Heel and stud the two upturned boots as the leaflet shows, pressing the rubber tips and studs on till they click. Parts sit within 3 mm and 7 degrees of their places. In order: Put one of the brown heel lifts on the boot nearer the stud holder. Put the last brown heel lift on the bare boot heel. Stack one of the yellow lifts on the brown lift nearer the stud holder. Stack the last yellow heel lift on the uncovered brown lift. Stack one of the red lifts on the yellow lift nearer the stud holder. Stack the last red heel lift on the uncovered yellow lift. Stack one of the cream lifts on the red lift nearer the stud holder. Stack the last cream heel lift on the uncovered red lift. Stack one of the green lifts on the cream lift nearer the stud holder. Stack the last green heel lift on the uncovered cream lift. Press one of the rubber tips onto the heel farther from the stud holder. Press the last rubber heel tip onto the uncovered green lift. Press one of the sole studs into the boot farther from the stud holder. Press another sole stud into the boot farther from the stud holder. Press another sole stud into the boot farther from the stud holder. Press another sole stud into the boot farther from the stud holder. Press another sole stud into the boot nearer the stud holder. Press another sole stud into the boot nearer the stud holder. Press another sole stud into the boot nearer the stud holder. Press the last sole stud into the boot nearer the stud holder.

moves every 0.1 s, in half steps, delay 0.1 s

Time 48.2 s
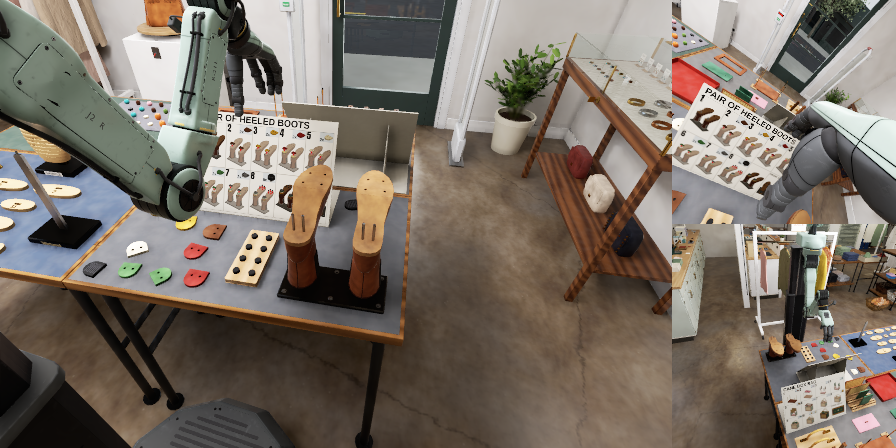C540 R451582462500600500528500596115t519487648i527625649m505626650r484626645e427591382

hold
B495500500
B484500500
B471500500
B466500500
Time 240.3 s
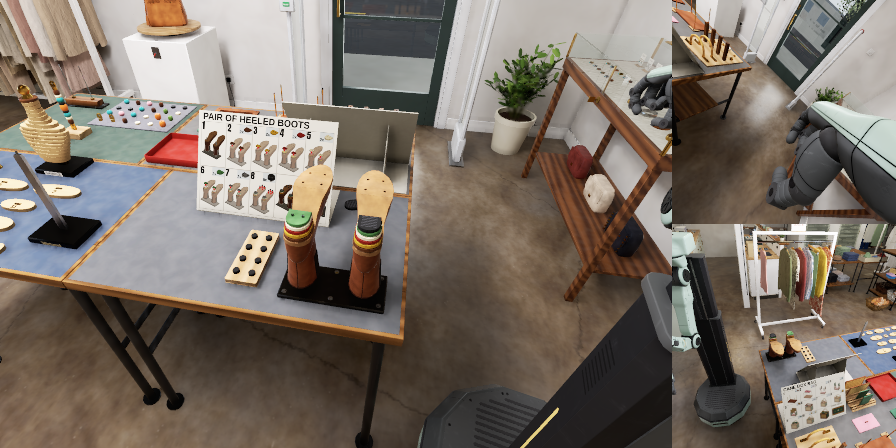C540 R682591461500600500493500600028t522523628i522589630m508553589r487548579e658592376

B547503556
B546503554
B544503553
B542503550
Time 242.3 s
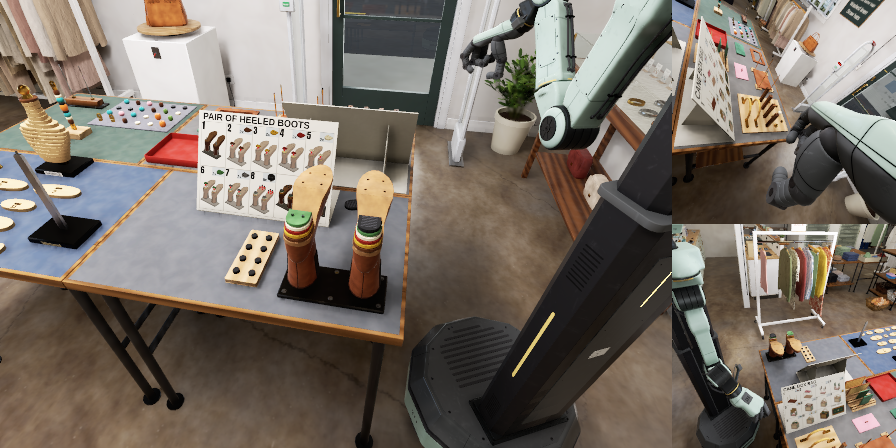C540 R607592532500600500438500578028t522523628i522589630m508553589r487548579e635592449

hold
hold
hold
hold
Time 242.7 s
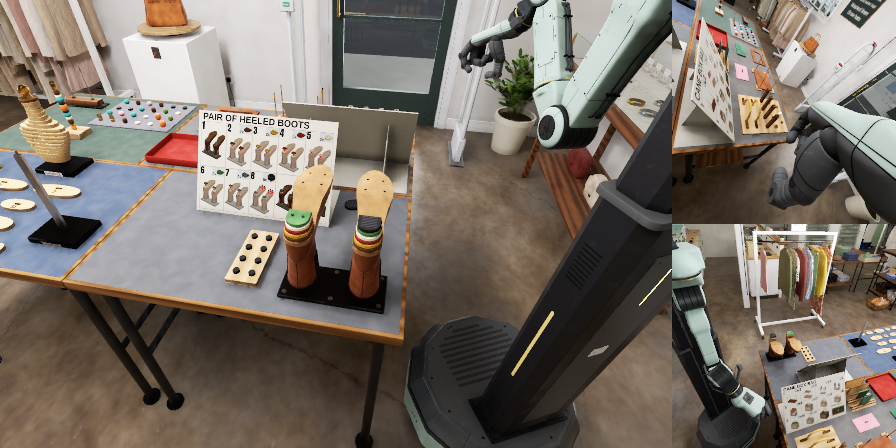C540 R606591532500600500437500578028t522523628i522589630m508553589r487548579e635592449

hold
hold
hold
R486500484500494500500
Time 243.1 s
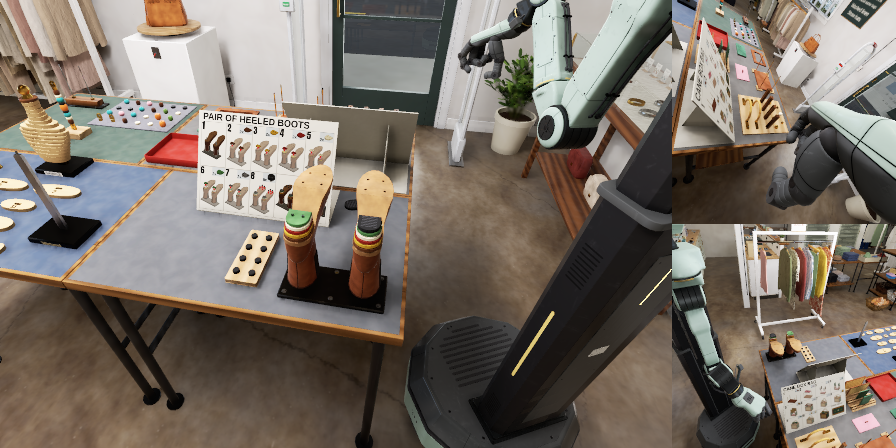C540 R606592532500600500437500578028t522523628i522589630m508553589r487548579e635592449

R471504465500488500500
R454518446500484500500
R444530431500480500500
R443536423500478500500
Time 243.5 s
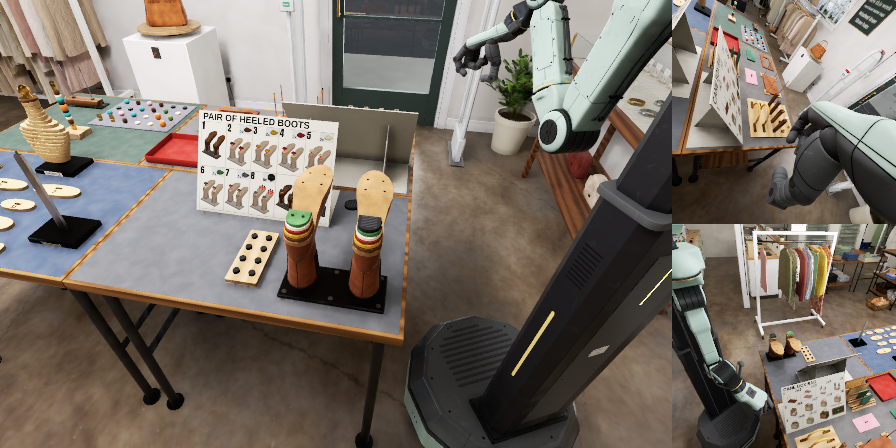C540 R600593525500600500431500573028t522523628i522589630m508553589r487548579e634593444

R445536421500478502500
R445536419500478502500
R447536416498478500500
R445538417498478500500
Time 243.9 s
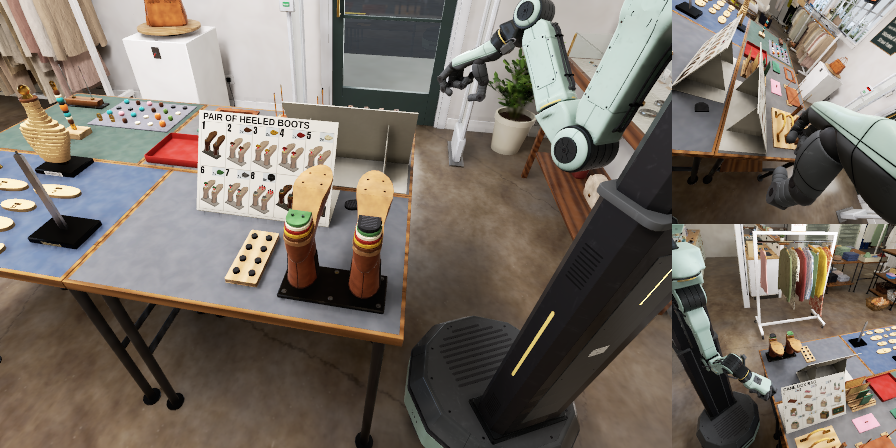C540 R588601508500600501420500560028t522523628i522589630m508553589r487548579e636595428

R443540421500478502500
R438546428500478502500
R433550438498476502500
R431558451498474502500
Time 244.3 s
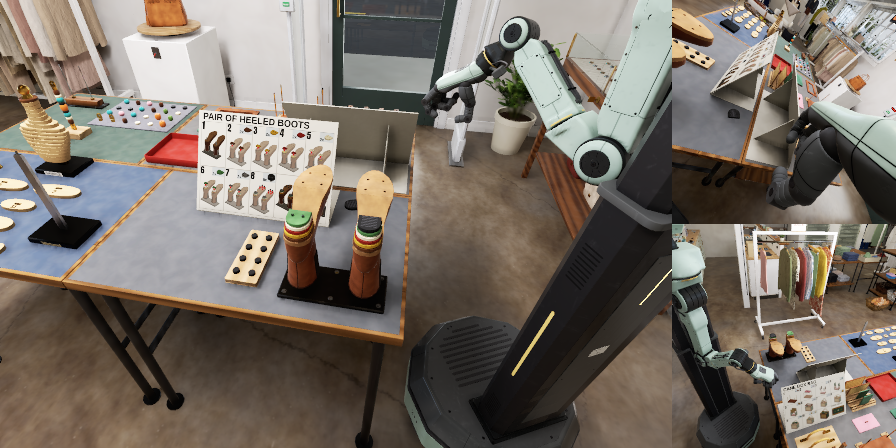C540 R575610490501600501411501546028t522523628i522589630m508553589r487548579e643594417

R430568459499476504500
R435576466499478504500
R442582471498480502500
R450588476500484502500
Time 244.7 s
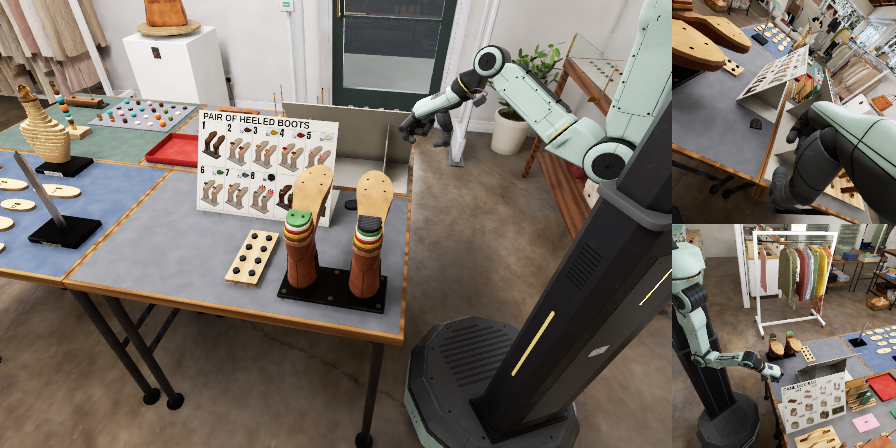C540 R560625481501600500404501529028t522523628i522589630m508553589r487548579e646594417

R457594479500486502500
R461598483499486504500
R458596487501486504500
R445586495500484502500
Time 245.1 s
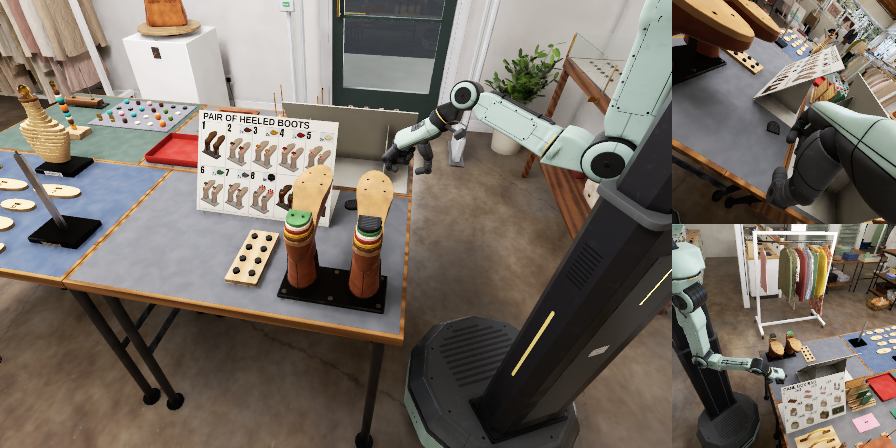C540 R550645476501600500401501517028t522523628i522589630m508553589r487548579e645594419

R430574501500480502500
R415554511500478502500
R404536519500476502500
R402522523500476502500
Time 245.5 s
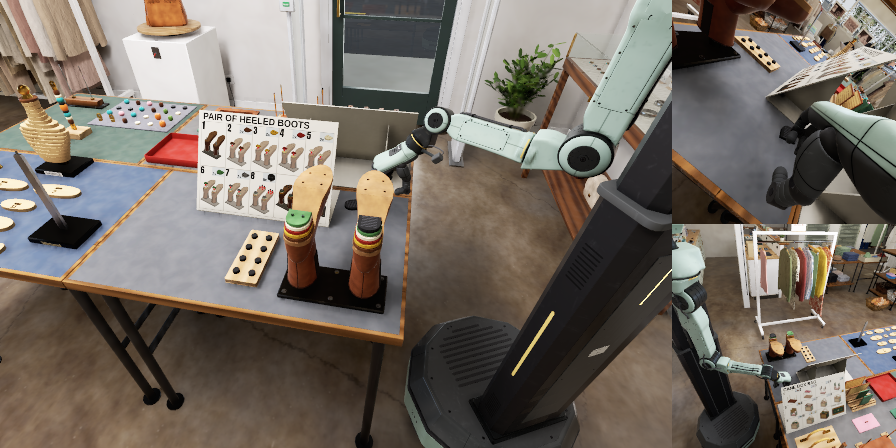C540 R536662475501600500400501502028t522523628i522589630m508553589r487548579e634595429

R412516522500478502500
R440514518500486502500
R467514510500492502500
R485510506
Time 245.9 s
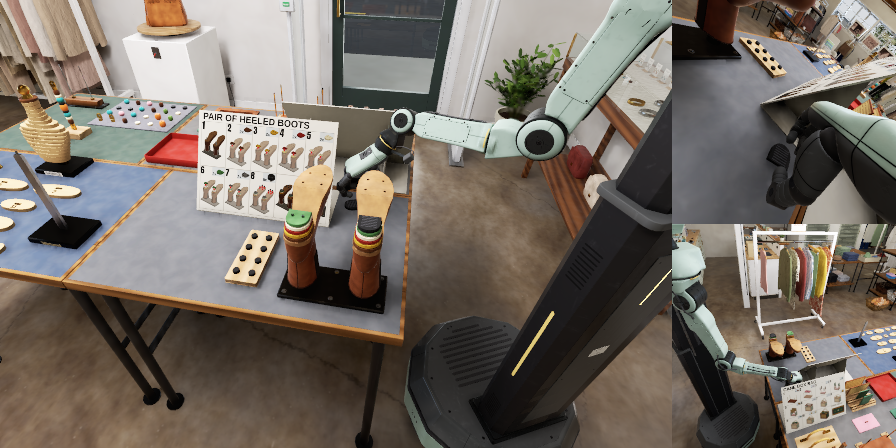C540 R518666479501600500401501487028t522523628i522589630m508553589r487548579e617592441

R494504503
R498500502500500502500
R498500502
hold
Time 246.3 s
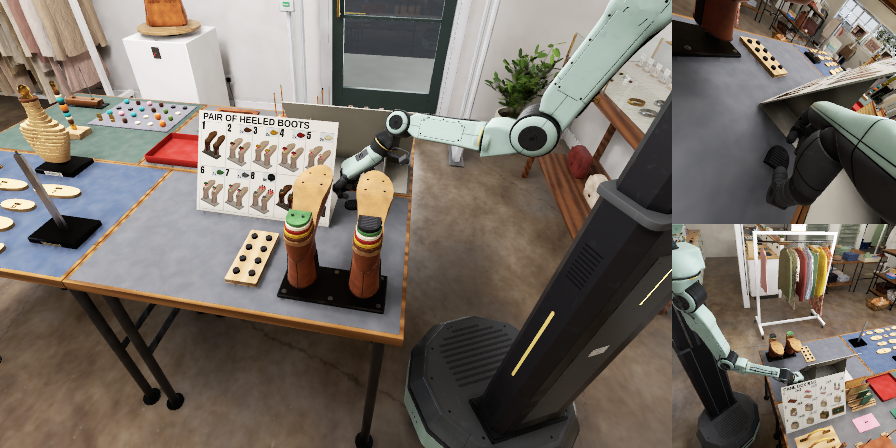C540 R516668480500600500401500485028t522523628i522589630m508553589r487548579e614591442

hold
hold
R488516498
R479530497
R484534498
